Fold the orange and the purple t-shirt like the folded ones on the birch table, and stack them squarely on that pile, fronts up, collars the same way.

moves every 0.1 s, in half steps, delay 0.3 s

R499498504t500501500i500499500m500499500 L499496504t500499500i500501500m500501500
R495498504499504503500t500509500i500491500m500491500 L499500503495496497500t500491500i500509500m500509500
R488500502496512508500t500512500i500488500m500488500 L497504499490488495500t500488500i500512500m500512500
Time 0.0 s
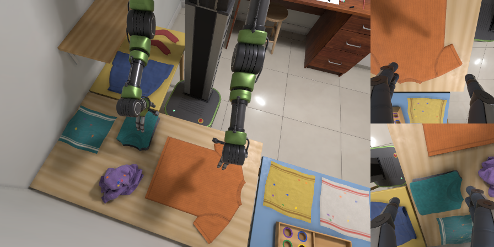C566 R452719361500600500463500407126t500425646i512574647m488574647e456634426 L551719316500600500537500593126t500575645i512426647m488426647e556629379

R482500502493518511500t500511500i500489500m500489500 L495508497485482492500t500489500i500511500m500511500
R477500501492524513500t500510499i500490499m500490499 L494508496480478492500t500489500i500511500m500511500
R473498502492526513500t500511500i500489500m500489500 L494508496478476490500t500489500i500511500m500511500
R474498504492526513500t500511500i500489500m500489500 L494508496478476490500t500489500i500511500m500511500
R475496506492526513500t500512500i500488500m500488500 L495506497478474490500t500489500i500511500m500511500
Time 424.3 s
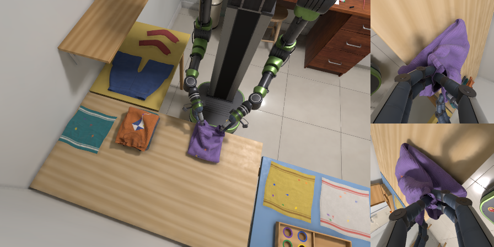C566 R526753369526575439478566572000t500492644i512506645m488506645e527703498 L556753360446575463442435451000t500510645i512497645m488498646e637703463

R503510514494502499500 L505512513495498505500
L504506507
hold
hold
hold
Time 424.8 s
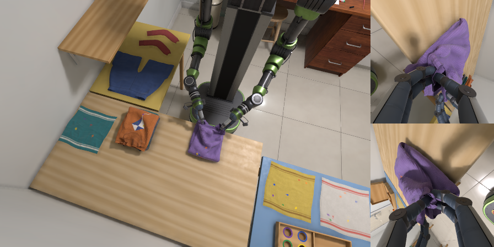C566 R526756373526571435479570568000t500492644i512506645m488506645e527702501 L558756364443571459445430454000t500510645i512497645m488498646e639702466

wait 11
Rt500516491i500489495m500488494 Lt500482491i500510495m500513493
Rt500499498i500506500m500505499 Lt500500498i500493500m500495499
Rt500477502i500521502m500520502 Lt500522501i500473502m500475501
Rt500466502i500528502m500528502 Lt500531501i500467502m500469501
Rt500468502i500524502m500525502 Lt500530501i500472501m500466500
Rt500483500i500520500m500520500 Lt500516500i500481499m500479499
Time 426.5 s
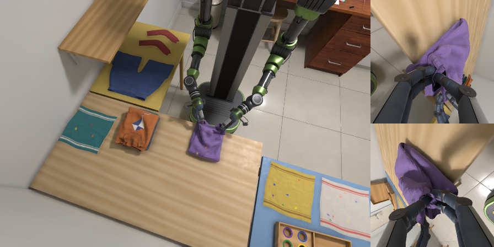C566 R527756373526571434479571568000t500492644i512507645m488507645e528702501 L558756364442571459446429455000t500510644i512496645m488497646e639702466

hold
Ri500507499 Li500495500m500496500
hold
hold
hold
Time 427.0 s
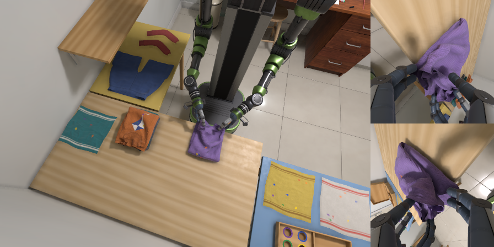C566 R527756373526571434479571568063t500458646i512538647m488538647e528702501 L558756364442571459446429455064t500541645i512461646m488460646e639702466

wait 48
R501500506 L501498506
R502498510 L504498509
R503496516 L505496515
R504494518 L508494519
R504494520 L509492521
R503492522 L509492521
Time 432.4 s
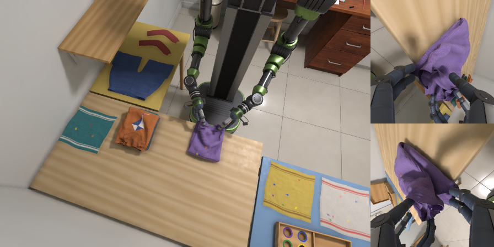C566 R527756374526571434479571568066t500458646i512541646m488541647e528702502 L558756365442571459446429455066t500542646i512459647m488459647e640702467

R503490522 L508490519
R503488522 L508488519
R502488520 L508486517
R500486518 L508486517
R499484516 L509484514
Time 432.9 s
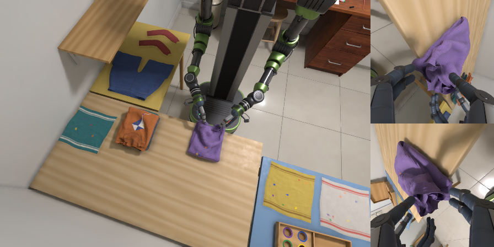C566 R527755378526571434479571568066t500458646i512541646m488541647e529700506 L560755369442571459446429455066t500542646i512459647m488459647e642701470

R501480514 L509482512
R501480512 L506480511
R500480510 L506480509
R500482508 L504482507
R499486506 L503484505
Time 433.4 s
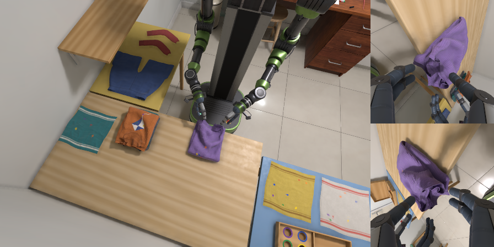C566 R528752382526571434479571568066t500458646i512541646m488541647e530699510 L561751372442571459446429455066t500542646i512459647m488459647e644699474

hold
R500496502
hold
hold
hold
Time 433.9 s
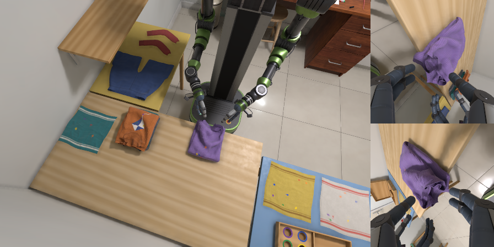C566 R527749383526571434479571568066t500458646i512541646m488541647e531698512 L562748373442571459446429455066t500542646i512459647m488459647e645698476

hold
R500492498 L498492498
R501484496 L497484497
R501476494 L495476495
R500474492 L493474495
R500472492 L490472494
R500472490 L490472492
R501472487 L492474490
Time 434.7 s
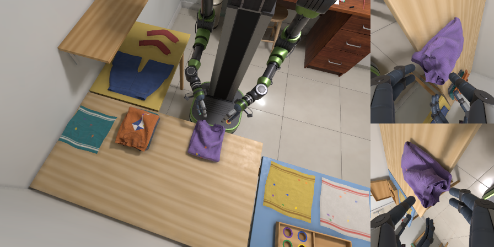C566 R528747383526571434479571568066t500458646i512541646m488541647e531698512 L562746373442571459446429455066t500542646i512459647m488459647e645698476

R501474485 L489474488
R501476484 L489478486
R500480482 L486482485
R500488480502500500500 L488488482
R501492475 L486492481502500498500
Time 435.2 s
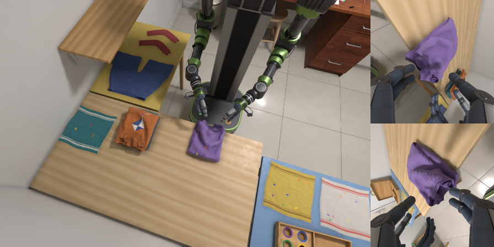C566 R528741380526571434479571568066t500458646i512541646m488541647e530698511 L560741371442571459446429455066t500542646i512459647m488459647e645699474

R500496471504498501500 L485494477503502497500
R499496469504498501500 L482496475503502495500
R499498466504498501500 L481498471503502497500
R498498464506500501500 L481498469503500497500
R499498459506500501500 L480498465505500497500
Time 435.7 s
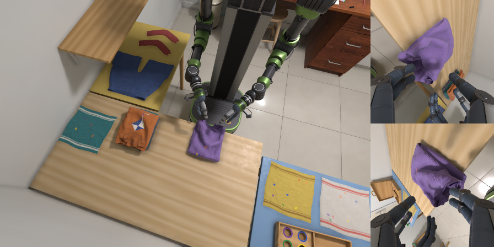C566 R528738375526571435479570568066t500458646i512541646m488541647e529700507 L557738367443571460445430454066t500542646i512459647m488459647e643701470

R497496458506500501500 L480498463505500495500
R499498457 L477496462
R497498458504498501500 L480498463503502495500
R497498460504498501500 L480498465503502497500
R497498460 L482498465503500497500
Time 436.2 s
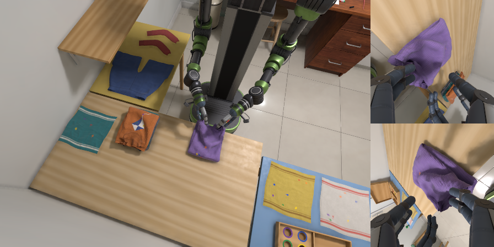C566 R527738367526574438478567571066t500458646i512541646m488541647e526703499 L553738360444574462443433452066t500542646i512459647m488459647e638703463

R497502460504500499500 L480502463
R497506458 L480506463502500498500
R495512460 L480512463
R495518460 L482516463
R496520462 L485522467
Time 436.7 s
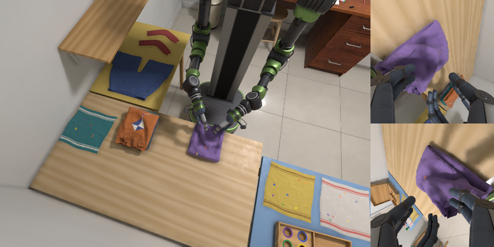C566 R527738358526576441477564573066t500458646i512541646m488541647e524704489 L548738352446576464441436451066t500542646i512459647m488459647e633705454

R497524466 L485524468
R498526474 L487526476
R498526482 L490526484
R500530490 L496530493
R500532498 L500532498
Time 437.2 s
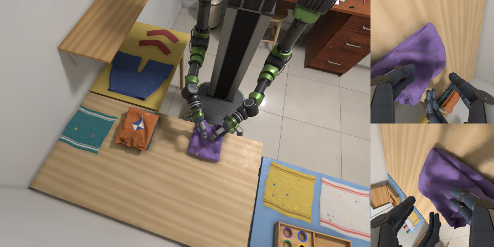C566 R526742349526577441478564574066t500458646i512541646m488541647e522705480 L544742344447577465441436451066t500542646i512459647m488459647e628705446

R501536504 L501536504
R501538506 L501536506
R502532508 L502532508
R504522509 L504524509
R505512513 L505514513
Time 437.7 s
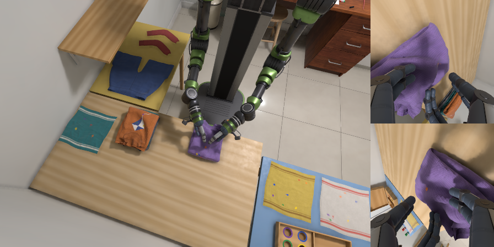C566 R526749347526577441478564574066t500458646i512541646m488541647e522705477 L543749341447577465441436451066t500542646i512459647m488459647e627705444

R504506518 L508506517
R505502521 L509502521
R504500526 L511500524
R506500529 L512500526
R506500529 L512500528
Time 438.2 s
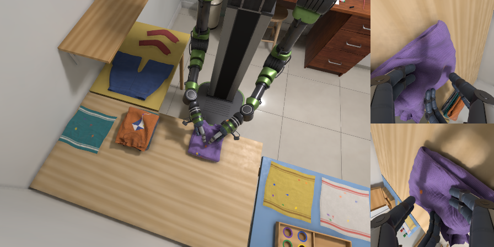C566 R526754349526577441478564574066t500458646i512541646m488541647e522705478 L544754343447577465441436451066t500542646i512459647m488459647e627705445

R506500529 L512500526
R506500525 L509498525
R504500518 L508498517
L504498509
R501498504
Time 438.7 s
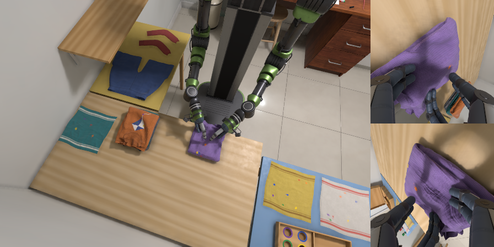C566 R527754354526577441478564574066t500458646i512541646m488541647e523705483 L546754349447577465441436451066t500542646i512459647m488459647e630705449

L500500502
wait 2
R499498506 L503498505
R500498510498500500500 L504498509
R501498516 L507498513498500502500
R502498518 L507498515
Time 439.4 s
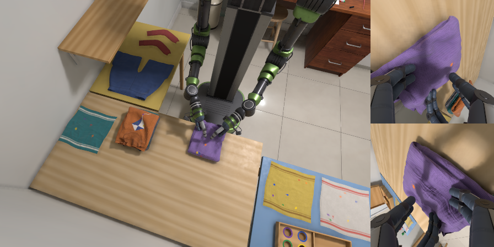C566 R527754356526577441478564574066t500458646i512541646m488541647e523705485 L547754351447577465441436451066t500542646i512459647m488459647e631705451

R500500520498502502500 L510498516
R500500520 L510498516498498500500
R500498520 L510498516
R502498518498500500500 L510500518498498500500
R502498518498500500500 L508498517
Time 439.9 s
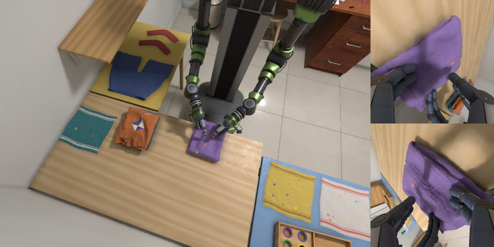C566 R527754359526576441478565573066t500458646i512541646m488541647e524705488 L548754353446576464441436451066t500542646i512459647m488459647e633705453

R501500516 L507498513498500502500
R500498510498500500500 L504498509
hold
hold
hold
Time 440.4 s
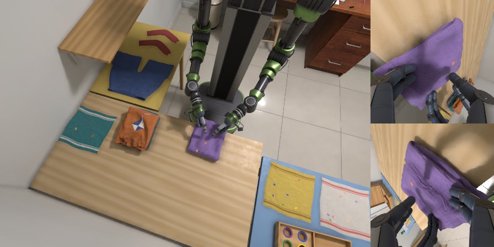C566 R528754363525576440478565573066t500458646i512541646m488541647e524704492 L550754356446576463442435451066t500542646i512459647m488459647e635704457

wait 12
L501500504
L504504507
L504504509
L506504511
L507502513
L507502515
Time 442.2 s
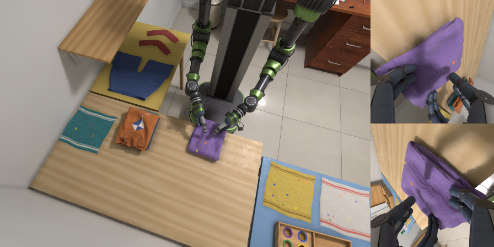C566 R527754363525575439478566572066t500458646i512541646m488541647e524704492 L550754357446575463442434452066t500542646i512459647m488459647e635704457

L505502515
L505502515
L505500515
L507500513
hold
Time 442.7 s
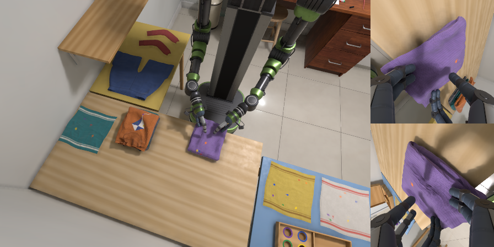C566 R528754363525575439478566572066t500458646i512541646m488541647e524704492 L551755359446575463442434452066t500542646i512459647m488459647e636704459

hold
L500498502
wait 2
R501492504t500493500i500507500m500507500 L501494504t500507500i500493500m500494500
R501486504t500489500i500511500m500511500 L503488503t500512500i500489500m500489500
R500478508 L503482505
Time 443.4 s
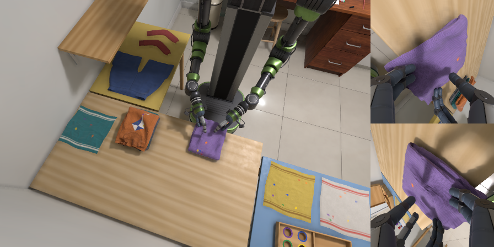C566 R527754363525575439478565572066t500458646i512541646m488541647e524704492 L552755361445575463442434452066t500542646i512459647m488459647e638703461

R498476511 L506478507
R499474513 L506478509
R499476515 L508476510
R500480518498498500500 L509478512498502500500
R499486525 L511480514
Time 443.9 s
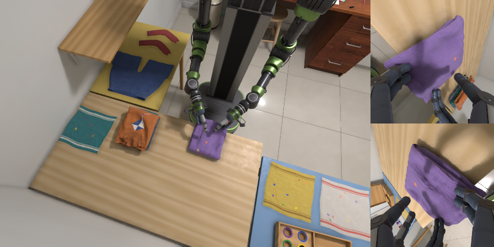C566 R527751364525575439477565572087t500447646i512551647m488551647e525704494 L553752362446575463442434452087t500553646i512449647m488449647e638703462

R499488531497496503500 L516482519496504499500
R498490537 L521482522496506499500
R497490544497496503500 L524484525496506499500
R498492547496496501500 L526484527496506499500
R498492547496496501500 L527488529496506499500
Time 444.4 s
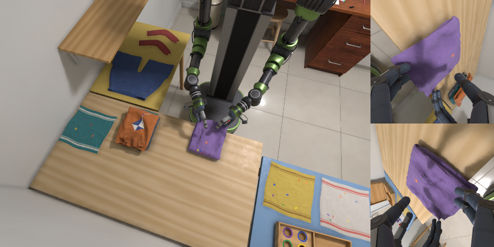C566 R527747369525575439476566571087t500447646i512552646m488551647e526703498 L555748365445575463441434453088t500553646i512448647m488448647e640702465

R496494546496496501500 L526490527494506501500
R495496542496496501500 L525496523496506501500
R494498538 L523498520
R493504534498498500500 L522506516498502500500
R490510529 L519512514
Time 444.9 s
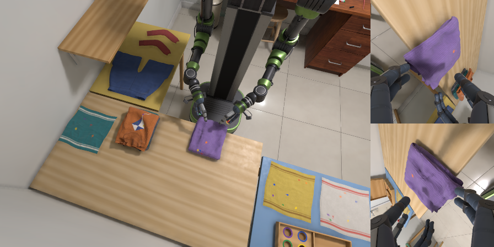C566 R526745378526574437473568569087t500447646i512552646m488551647e530700506 L561746370444574463439432459088t500553646i512448647m488448647e642700472

R491516524 L519518512
R490520521 L517520511
R492524520 L516522509
R489524517 L516522507
R491524514 L513520505
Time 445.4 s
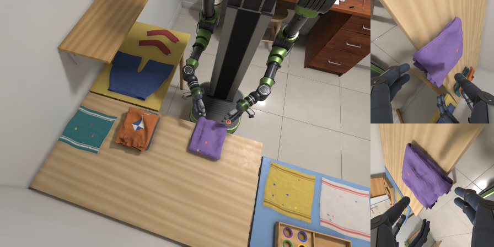C566 R525747385527573437472568567087t500447646i512552646m488551647e534698510 L565747373443573463439432460088t500553646i512448647m488448647e642698477

R492520510 L511518504
R495514507 L507512503
L502506502
hold
hold
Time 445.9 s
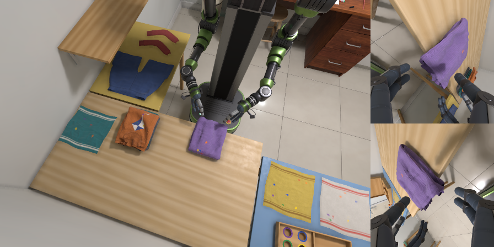C566 R523752388527573437472568567087t500447646i512552646m488551647e537698510 L568752374443573463439432460088t500553646i512448647m488448647e641698479

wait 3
R500500500 L500500500
hold
hold
R500504500498500500500t500493500i500508500m500508500 L500504500t500507500i500492500m500492500
R500506500496500499500 L502508500498500502500
R500510500 L502512500497500505500
R498512500493500497500 L502512500495500507500
R500514502493498497500 L502514500495500507500
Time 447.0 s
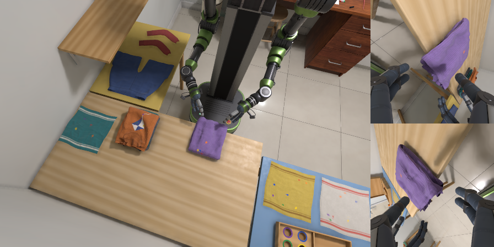C566 R522753388527573437472569567094t500444646i512555647m488555647e537698510 L568753374443573463439432460095t500557646i512445647m488445647e641698479

R500516502491498496500 L502516502495500507500
R500516500491498496500 L502516502493500508500
R500518500489500496500 L502518500494500510500
R498518500489500496500 L502518500494500510500
R500518500489500496500 L504518499494500510500
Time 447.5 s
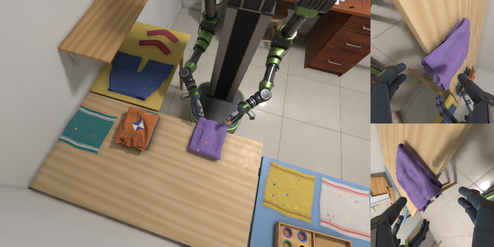C566 R523756388529569433473573563102t500440646i512559647m488559647e537698508 L568756374439569461442428462102t500560646i512441647m488441647e640698479

R500520500489500494500 L502520500492500510500
R500520500489500494500 L502520500492500512500
R498520500487500495500 L500520500492500512500
R498518500487500495500 L502520500492500512500
R500520500487498495500 L502520500492500512500
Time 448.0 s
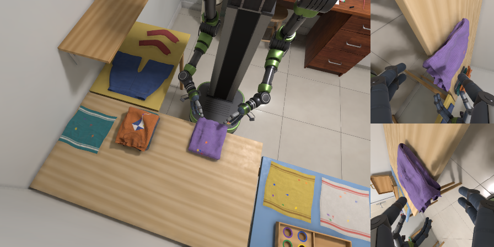C566 R523760388531562428476578557102t500440646i512559647m488559647e538699506 L569760374435562457447422466102t500560646i512441647m488441647e638699477

R500520500487498495500 L502520498492498512500
R500520498487498495500 L500520498492500512500
R501518496487500495500 L497520497492500512500
R504518489489500494500 L490518492492500512500
R506518480489500494500 L483520487492500512500
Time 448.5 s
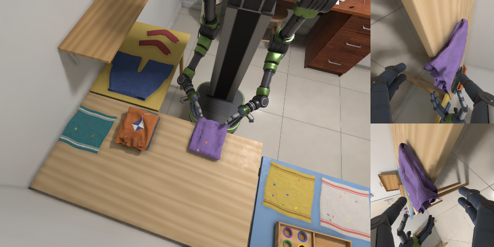C566 R522764388534553423478585549102t500440646i512559647m488559647e537701501 L569764374430554454455416471102t500560646i512441647m488441647e636700474

R509518474489500494500 L476516483492500512500
R512514469489500494500 L473514479492500512500
R514510468491500496500 L473510479
R514504468493500497500 L473504481497500505500
R512502473 L474502483
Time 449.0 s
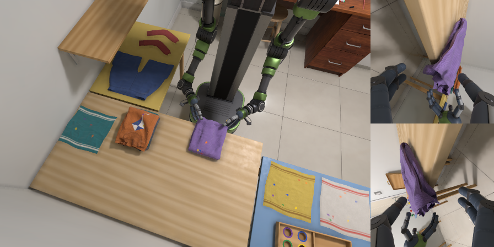C566 R523767384536545418482589541102t500440646i512559647m488559647e532703496 L566768371425544451463410476102t500560646i512441647m488441647e634703467

R513500475 L474500485
R511498475 L476500485
R511498477 L479498486
R510500479 L481498488
R510500481 L481498490
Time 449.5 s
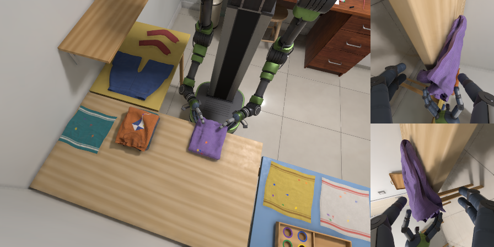C566 R526768377536541416484591537102t500440646i512559647m488559647e528704490 L560769367424541450466409477102t500560646i512441647m488441647e633704459

R509498484 L483500489
R507498486 L486500491
hold
hold
R502498500
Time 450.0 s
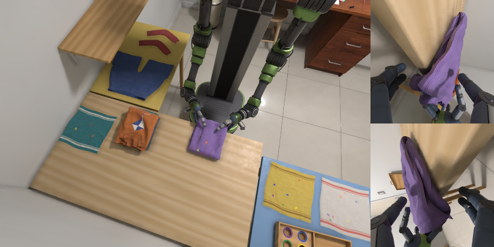C566 R528768373536541416484591538102t500440646i512559647m488559647e525705488 L556769364424541450465409477102t500560646i512441647m488441647e632705455

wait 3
R501498506t500507500i500491500m500493500 L501494504t500492500i500507500m500508500
R500496510t500511500i500488500m500489500 L504492507498500500500t500488500i500511500m500511500
R501494514t500511500i500488500m500489500 L504490509t500488500i500511500m500511500
R501492512t500511500i500488500m500489500 L506492511t500489500i500511500m500511500
R502490510t500511500i500488500m500489500 L506492509t500488500i500511500m500512500
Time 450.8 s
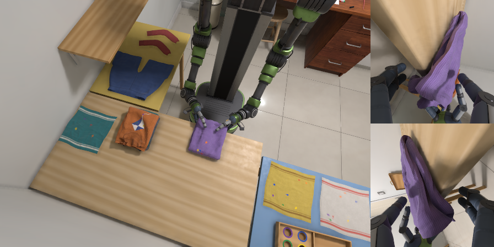C566 R529768372536541416484591538099t500441646i512558647m488558647e525705487 L555769364424541450466409477100t500559646i512442647m488442647e632705454

R502492510t500511500i500489500m500489500 L506492509t500490500i500511500m500512500
R500492510t500503500i500497500m500498500 L504490509t500497500i500502500m500502500
R501492512t500511498i500491499m500492499 L504492509t500489498i500509499m500508499
R501490512t500517496i500486498m500487498 L505490511t500496500i500503500m500503500
R503488512t500521495i500483497m500483497 L506490511t500489498i500509499m500509499
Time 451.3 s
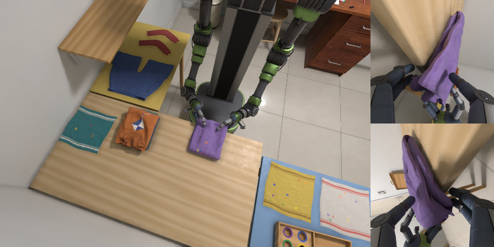C566 R529767374536541416484591538063t500459646i512539647m488541647e526704490 L556767365424541450466409478063t500540646i512459647m488460647e633704457

R502488510t500495501i500503501m500502500 L506488509t500503501i500502500m500500501
R500486510i500505501 L506488507m500499500
R500490508 L504490507t500506501i500498500
R499490506i500504500m500504501 L504492507
R499492504 L503492505m500499500
